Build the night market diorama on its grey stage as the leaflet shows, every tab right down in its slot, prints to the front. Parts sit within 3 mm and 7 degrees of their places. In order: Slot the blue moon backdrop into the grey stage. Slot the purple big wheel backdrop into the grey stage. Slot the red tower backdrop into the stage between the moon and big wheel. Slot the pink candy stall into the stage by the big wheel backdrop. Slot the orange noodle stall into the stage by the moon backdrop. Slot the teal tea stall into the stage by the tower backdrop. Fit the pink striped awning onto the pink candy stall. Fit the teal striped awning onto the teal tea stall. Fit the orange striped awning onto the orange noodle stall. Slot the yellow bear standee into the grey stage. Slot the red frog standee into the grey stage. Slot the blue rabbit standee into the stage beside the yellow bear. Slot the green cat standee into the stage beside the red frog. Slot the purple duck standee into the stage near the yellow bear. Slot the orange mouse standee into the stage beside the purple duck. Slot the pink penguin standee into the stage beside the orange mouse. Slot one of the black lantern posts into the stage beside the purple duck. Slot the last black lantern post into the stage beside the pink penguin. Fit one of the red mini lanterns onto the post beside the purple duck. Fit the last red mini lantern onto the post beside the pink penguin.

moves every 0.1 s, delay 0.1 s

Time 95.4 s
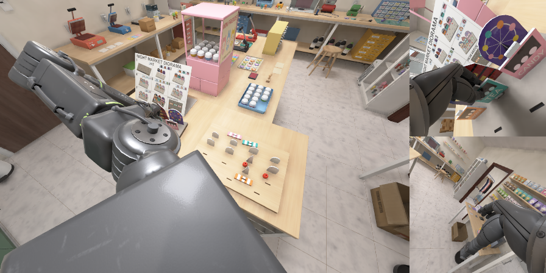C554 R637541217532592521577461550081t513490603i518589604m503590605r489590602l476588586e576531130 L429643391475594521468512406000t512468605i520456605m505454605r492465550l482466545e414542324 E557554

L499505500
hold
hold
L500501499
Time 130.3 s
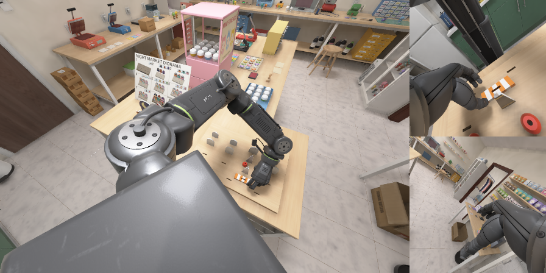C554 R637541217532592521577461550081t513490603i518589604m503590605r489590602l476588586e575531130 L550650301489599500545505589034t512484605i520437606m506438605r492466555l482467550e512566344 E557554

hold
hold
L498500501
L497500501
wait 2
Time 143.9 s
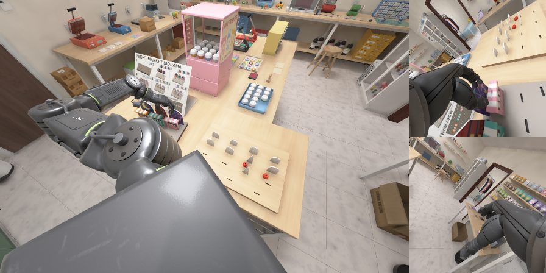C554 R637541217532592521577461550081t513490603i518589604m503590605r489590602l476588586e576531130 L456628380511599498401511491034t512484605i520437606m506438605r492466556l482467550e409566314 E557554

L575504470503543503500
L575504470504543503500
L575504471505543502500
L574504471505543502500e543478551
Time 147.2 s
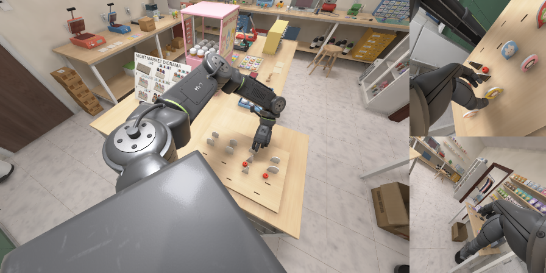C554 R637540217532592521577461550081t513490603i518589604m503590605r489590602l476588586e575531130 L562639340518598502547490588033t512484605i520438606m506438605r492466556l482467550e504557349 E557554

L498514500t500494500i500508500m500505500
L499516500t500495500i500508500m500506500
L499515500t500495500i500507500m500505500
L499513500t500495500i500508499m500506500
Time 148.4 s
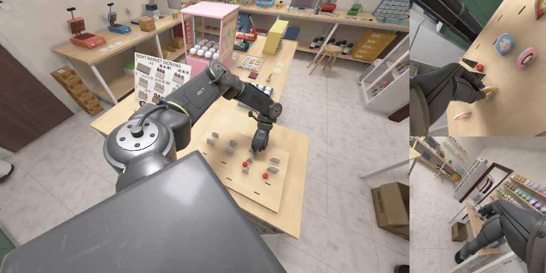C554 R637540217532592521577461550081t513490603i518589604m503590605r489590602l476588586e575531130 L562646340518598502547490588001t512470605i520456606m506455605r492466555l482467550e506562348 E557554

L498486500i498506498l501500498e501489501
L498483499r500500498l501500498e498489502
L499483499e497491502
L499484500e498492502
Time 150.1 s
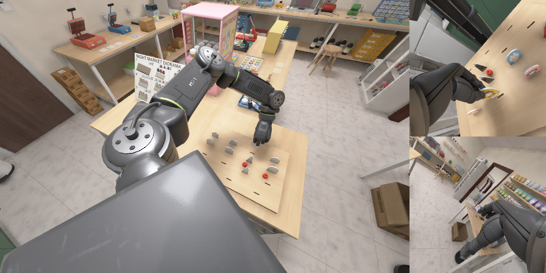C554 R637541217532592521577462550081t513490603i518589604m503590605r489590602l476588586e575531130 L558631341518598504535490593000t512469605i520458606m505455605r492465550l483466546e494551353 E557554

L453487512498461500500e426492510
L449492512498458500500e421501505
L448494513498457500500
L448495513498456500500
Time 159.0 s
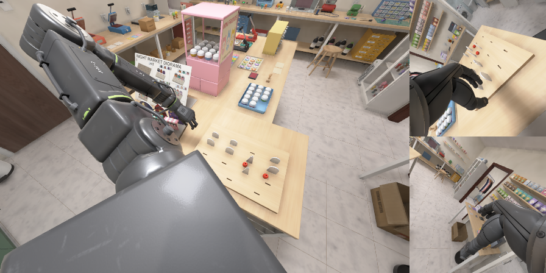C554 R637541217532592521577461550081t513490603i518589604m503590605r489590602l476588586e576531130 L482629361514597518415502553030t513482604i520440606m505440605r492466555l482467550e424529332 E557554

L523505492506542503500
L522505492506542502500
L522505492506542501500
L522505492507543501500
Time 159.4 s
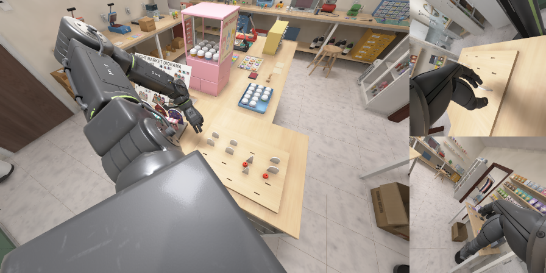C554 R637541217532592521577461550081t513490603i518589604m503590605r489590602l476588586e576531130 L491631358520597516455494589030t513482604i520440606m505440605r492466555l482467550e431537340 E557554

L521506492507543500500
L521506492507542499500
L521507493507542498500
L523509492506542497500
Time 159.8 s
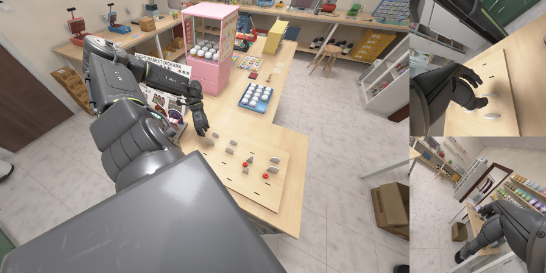C554 R637541217532592521577461550081t513490603i518589604m503590605r489590602l476588586e576531130 L498633355528595512501487599030t513482604i520440606m505440605r492466555l482467550e435547344 E557554

L523511493506541497500
L521513494505534497500
L517514495504526498500
L511513496502516499500
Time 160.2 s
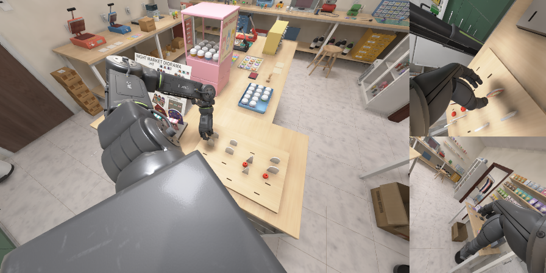C554 R637541217532592521577461550081t513490603i518589604m503590605r489590602l476588586e575531130 L505637353534594504540481590030t513482604i520440606m505440605r492466555l482467550e440559347 E557554

L506510497501509499500
L503506499
hold
L500501499
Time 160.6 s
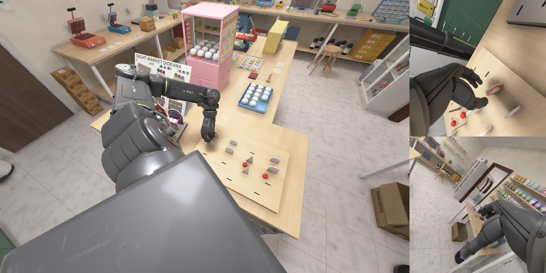C554 R637541217532592521577461550081t513490603i518589604m503590605r489590602l476588586e575531130 L507639353535594502547480586030t513482604i520440606m505440605r492466555l482467550e443563347 E557554

hold
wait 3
L498499499
hold
hold
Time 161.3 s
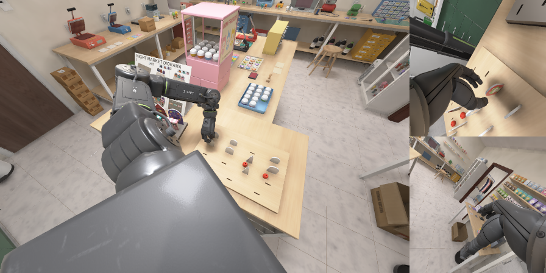C554 R637541217532592521577461550081t513490603i518589604m503590605r489590602l476588586e575531130 L507640353535594502547480586030t513482604i520440606m505440605r492466555l482467550e442562347 E557554

hold
L499505499t500498500i500504500m500502500
L499510499t500496500i500506500m500505500
L500514499i500506500
L500516499t500496500i500506500m500505500
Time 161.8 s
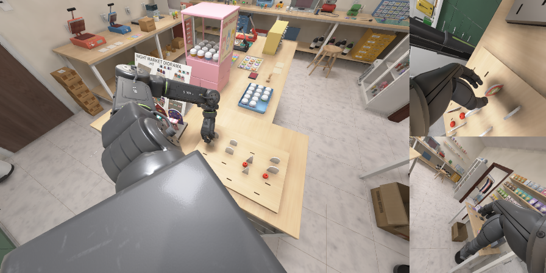C554 R637541217532592521577461550081t513490603i518589604m503590605r489590602l476588586e575531130 L507641353535594502547480586024t513480604i520444606m505443605r492466555l482467550e443564347 E557554

L499515499t500497500i500506500m500505500
L499513499t500497500i500506500m500505500
L499509499t500497500i500506499m500505500
Lt500496500i500506499m500505500
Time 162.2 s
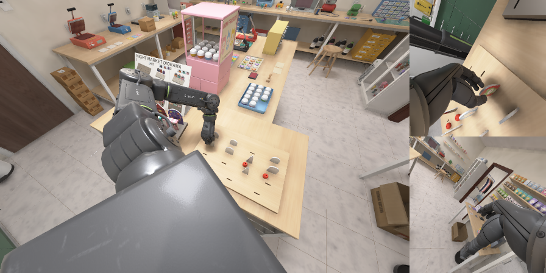C554 R637541217532592521577461550081t513490603i518589604m503590605r489590602l476588586e575531130 L507646352535594502547480586015t513477604i520450606m505448605r492466555l482467550e444566347 E557554

L499502500t500496500i500506500m500505500
Lt500496500m500505500
L499498500t500496500m500505500
L499495500t500498500m500505500
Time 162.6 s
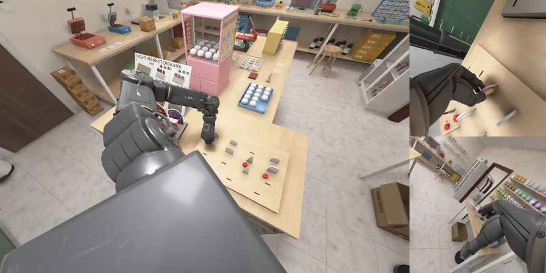C554 R637541217532592521577461550081t513490603i518589604m503590605r489590602l476588586e575531130 L507647353535594502547480586005t513473604i521456606m505454605r492466555l482467550e444567347 E557554

L500492500t500496499i499504499m500501499
L500489499t500495498i498505498m500500498r500500498l500500498
L500486499t500493498i498506498m500502498
L499484499r500500497
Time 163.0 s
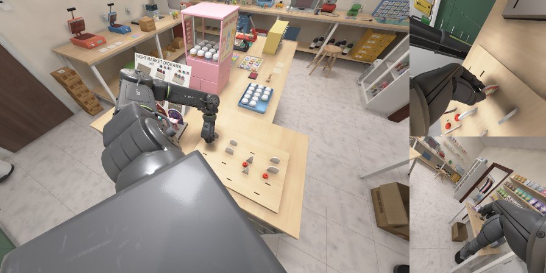C554 R637541217532592521577461550081t513490603i518589604m503590605r489590602l476588586e575531130 L507645353535594503547480586001t513471604i520458606m505457604r492466554l482467549e443565347 E557554

L499483499l500500498
L499484499t501494499m500503499r500500498
L499487499r500500498l501499498
L500490499
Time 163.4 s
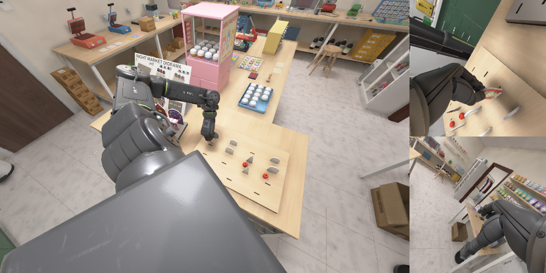C554 R637541217532592521577461550081t513490603i518589604m503590605r489590602l476588586e575531130 L507640353535594503547480586001t512471604i520459605m505457605r492466552l482467547e442562347 E557554

hold
L499496500
Lt502493498i500503499r500499499l500500499
hold
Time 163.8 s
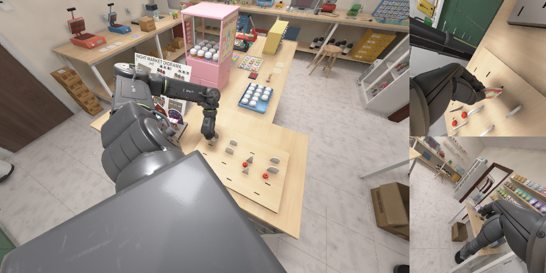C554 R637541217532592521577461550081t513490603i518589604m503590605r489590602l476588586e575531130 L507638353535594502547480586001t512471605i520459605m506457605r492466551l482466546e442561347 E557554

hold
L498492499500496500500
L497484500500492500500
L492478501499485500500t502494498m499504498
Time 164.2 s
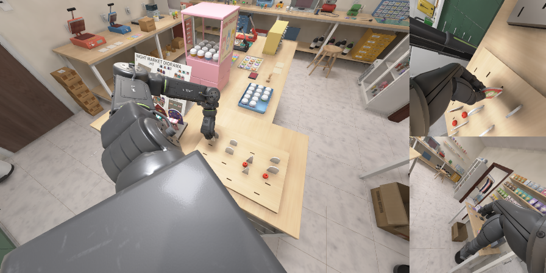C554 R637541217532592521577461550081t513490603i518589604m503590605r489590602l476588586e575531130 L506637353535594503545480587000t512471605i521459605m506456605r492466550l482466545e441560347 E557554

L486476502499478500500
L479477504498471500500
L473480505497465500500
L470485507497461500500e479456483
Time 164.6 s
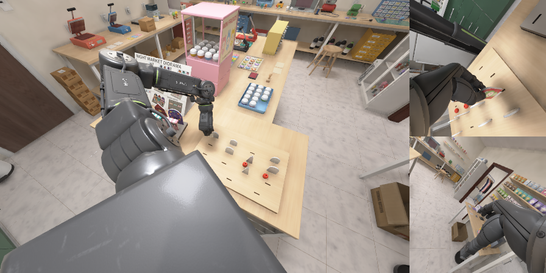C554 R637541217532592521577461550081t513490603i518589604m503590605r489590602l476588586e575531130 L502629354533594511522481596000t513471604i521459605m505457605r492466550l482466545e435547344 E557554

L469489508497459500500e481458481
L469492508497458499500e481463479
L468494508497458499500
L468494508497458499500
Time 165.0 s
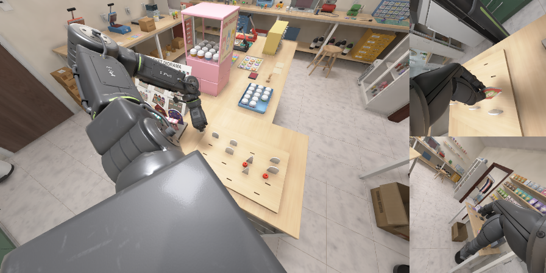C554 R637541217532592521577461550081t513490603i518589604m503590605r489590602l476588586e576531130 L492626357526594521477485596000t513471604i521459605m505457605r492466550l482466545e429534338 E557554

L468495508497458498500
L468495508498458498500
L468495508498459498500
L468495508498459498500
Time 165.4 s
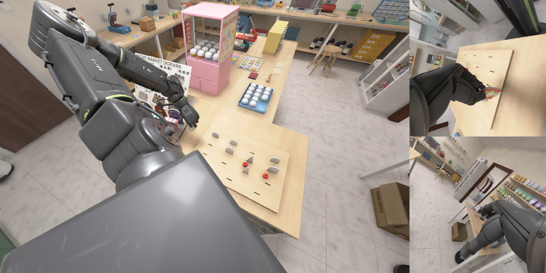C554 R637541217532592521577461550081t513490603i518589604m503590605r489590602l476588586e576531130 L482625360516595528435489575000t513471604i521459605m505457605r492466550l482466545e424526330 E557554

L468495508498459497500
L468496508499458497500
L468496508500458497500
L469496508500458498500
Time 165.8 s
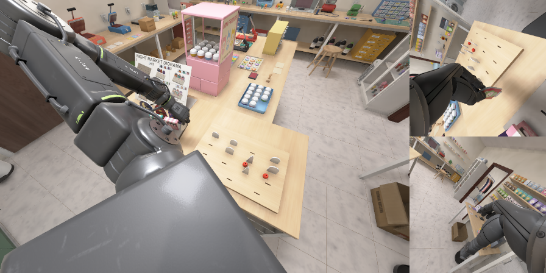C554 R637541217532592521577461550081t513490603i518589604m503590605r489590602l476588586e576531130 L471623363505595531408492538000t513471604i521459605m505457605r492466550l482466545e419523322 E557554

L469495508500459498500
L469495508500459497500
L469496509500458497500
L469497509501458497500
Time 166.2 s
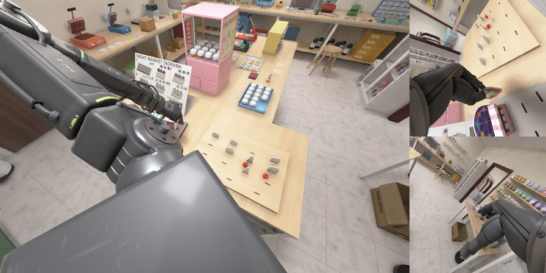C554 R637541217532592521577461550081t513490603i518589604m503590605r489590602l476588586e576531130 L461622366493595530400495492000t513471604i521459605m505457605r492466550l482466545e414521314 E557554

L469498509501458497500
L469500509502459497500
L469503509502459498500
L469507509502459498500e490513490
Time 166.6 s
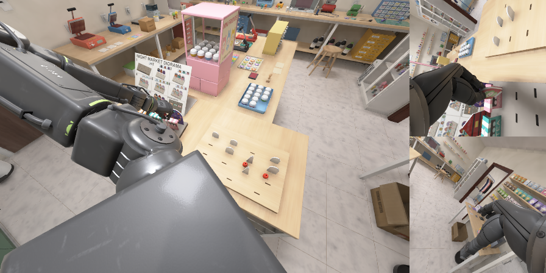C554 R637541217532592521577461550081t513490603i518589604m503590605r489590602l476588586e576531130 L451621369483595526415499448000t513471604i521459605m505457605r492466550l482466545e409523307 E557554

L469512509502458499500e491518495
L471521509503459499500e490528500
L474530509503461499500e490538504
L481536506503467500500e494542511
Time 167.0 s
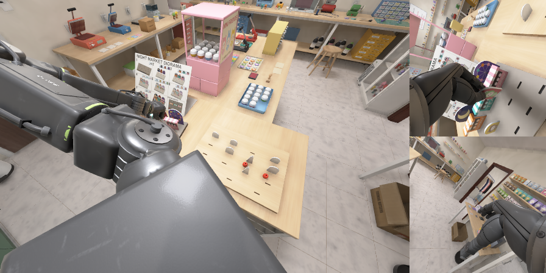C554 R637541217532592521577461550081t513490603i518589604m503590605r489590602l476588586e576531130 L441626372475595517448502415000t513471604i521459605m505457605r492466550l482466545e406531306 E557554

L489537504502474500500e498539515
L495532502501482501500e501533515
L499524502501489500500e502524512
L500515501501494500500
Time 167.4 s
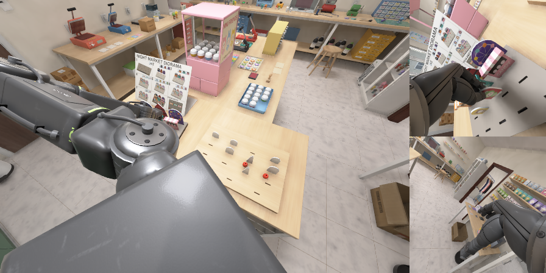C554 R637541217532592521577461550081t513490603i518589604m503590605r489590602l476588586e576531130 L437637373471595512472503404000t513471604i521459605m505457605r492466550l482466545e406541309 E557554

L501508500
hold
L500501499
hold
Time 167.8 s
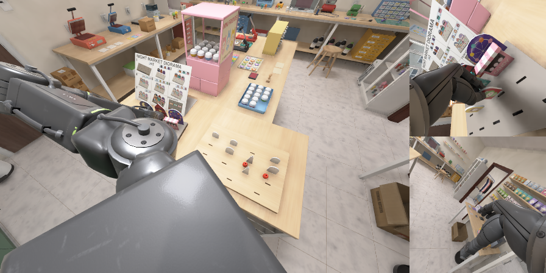C554 R637541217532592521577461550081t513490603i518589604m503590605r489590602l476588586e576531130 L437641373471595511477504403000t513471604i521459605m505457605r492466550l482466545e406545311 E557554

hold
L499502500500503500500
L499504501500506500500
L499506501500506500500
L500507500
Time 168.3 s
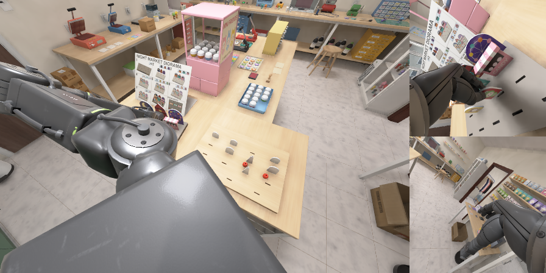C554 R637541217532592521577461550081t513490603i518589604m503590605r489590602l476588586e576531130 L436642373471595512474504404000t513471604i521459605m505457605r492466550l482466545e406545311 E557554

L500506500
L500506500
L500506500
L500506500
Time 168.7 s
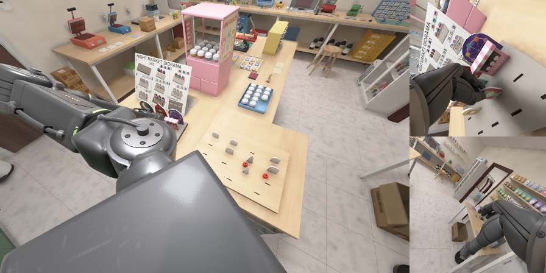C554 R637541217532592521577461550081t513490603i518589604m503590605r489590602l476588586e576531130 L437644373471595513472504404000t513471604i521459605m505457605r492466550l482466545e406547312 E557554

L500506499
L500506499
L500505500
L500504500
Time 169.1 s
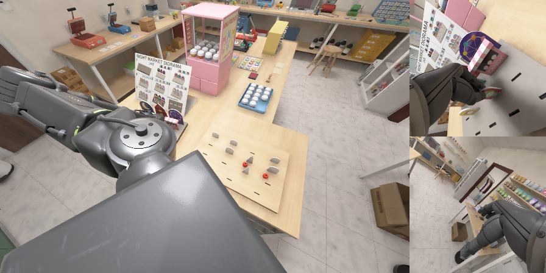C554 R637541217532592521577461550081t513490603i518589604m503590605r489590602l476588586e576531130 L437646373471595513472504404000t513471604i521459605m505457605r492466550l482466545e406548312 E557554

L500503500
hold
hold
hold
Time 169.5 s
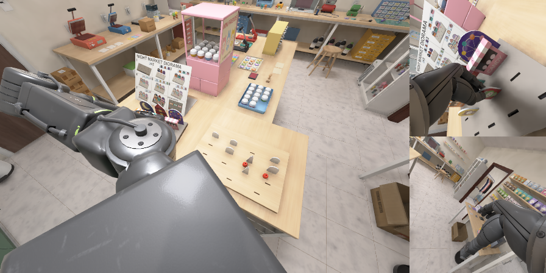C554 R637541217532592521577461550081t513490603i518589604m503590605r489590602l476588586e576531130 L437647374471595513472504404000t513471604i521459605m505458604r492466550l482466545e406549313 E557554

L499501499504500499500t501496499i499501499m500502499
L499500499508500497500t500499500i500499500m500500501
L498500498512500496500t500501500m500499500
L498499497514500495500t500501500i501497501m500498500
L498499497514500494500t500502500i501496501m500497500
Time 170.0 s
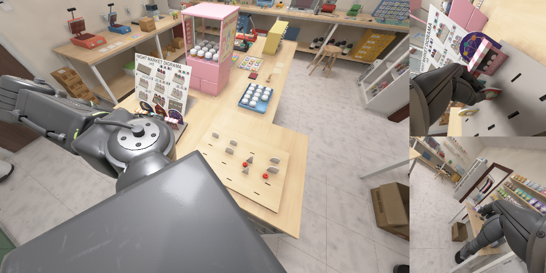C554 R637541217532592521577461550081t513490603i518589604m503590605r489590602l476588586e576531130 L436646374474594521472513405002t512473605i520460605m505457605r492466550l482466545e403554306 E557554

L499497497513500494500t500502500i501493502m500496500e491521469
L500489497509501496500t500508500i501486501m500490501r500500502l500500501e495505482
L501480498505502498500t500511500i501480501m500485501r500500503e497486493
L505472498502507500500t500508500i500486500
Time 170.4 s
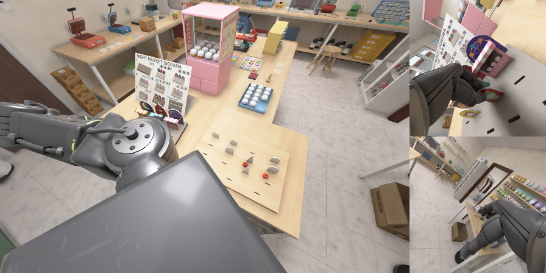C554 R637541217532592521577461550081t513490603i518589604m503590605r489590602l476588586e576531130 L437644373479592533473527408015t512478605i521451607m505450605r492466551l482466545e401557299 E557554

L509469496500513501500t500503500i499492499r500500503l500500501
L519472493500522502500t501499500l500500501
L528477489499531503500i499499499l500500501
L535485486499538504500t500499500r500500501l500500501
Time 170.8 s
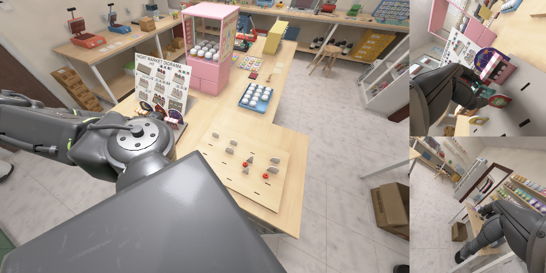C554 R637541217532592521577461550081t513490603i518589604m503590605r489590602l476588586e576531130 L440635372484592537458527414030t512483605i520440606m505440606r492466554l482466547e400548297 E557554

L539492484500542505500l500500501
L541497483500543505500r500500501l500500501
L541500483501543505500l500500501
L542501484501544505500l501501503
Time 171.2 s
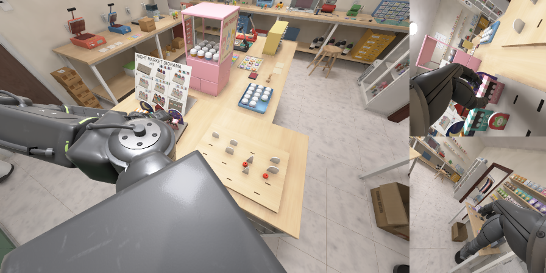C554 R637541217532592521577461550081t513490603i518589604m503590605r489590602l476588586e576531130 L454632367496591541423523441030t512482605i520439605m505440606r492466555l482466548e400548295 E557554

L542502484502544505500
L542502484502544505500l500500501
L542502485502544504500
L542501485503544503500
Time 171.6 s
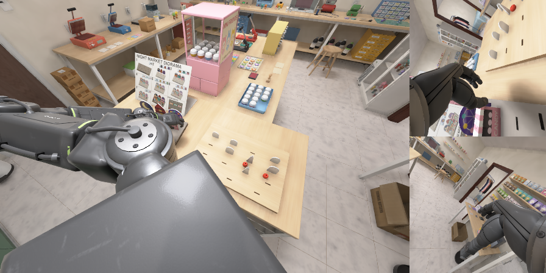C554 R637541217532592521577461550081t513490603i518589604m503590605r489590602l476588586e576531130 L466633363509590542404519479030t512482605i520439605m505440606r492466555l482467550e400553296 E557554

L542501485503544503500
L542501485504544503500l500501500
L542501486504544502500e517514539
L543501486505544501500e522514543
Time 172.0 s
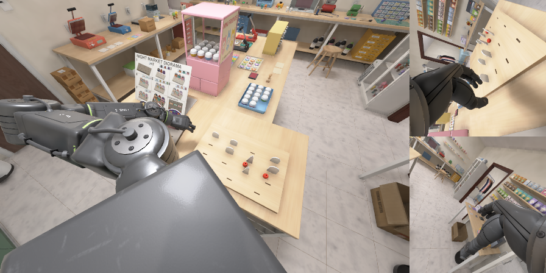C554 R637541217532592521577461550081t513490603i518589604m503590605r489590602l476588586e576531130 L482633357527590536407514533030t512482605i520439605m505440606r492466555l482467550e405560309 E557554

L543501486505544501500e527510547
L542500486505544500500
L541500486505544500500e540492557
L542500487505544499500e548483560
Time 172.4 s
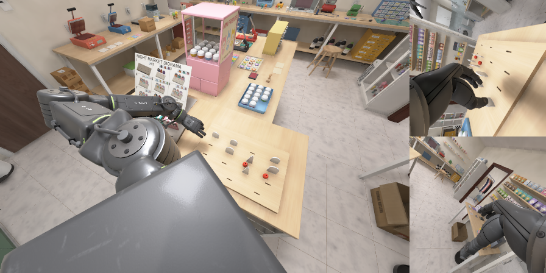C554 R637541217532592521577461550081t513490603i518589604m503590605r489590602l476588586e576531130 L496634352541588524434511574030t512482605i520439605m505440606r492466555l482468550e414562324 E557554

L542501486505543499500e556479560
L543501486505543498500e562483555
L544502485504543497500
L544501484504543497500
